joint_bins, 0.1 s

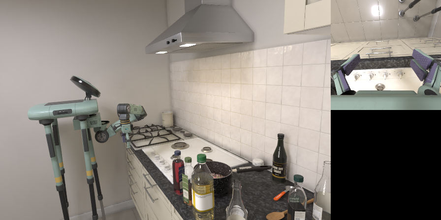R joints 12 115 68 102 -120 -103 -123, 371 -406 1056, 0 0 -100, 0 100 0, 120. Torso joints 618. Base. Camera 208 -1755 1524, 31 93 -18, 94 -32 -6

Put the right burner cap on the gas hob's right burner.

128 128 128 128 128 128 128 255 128 148 118 128
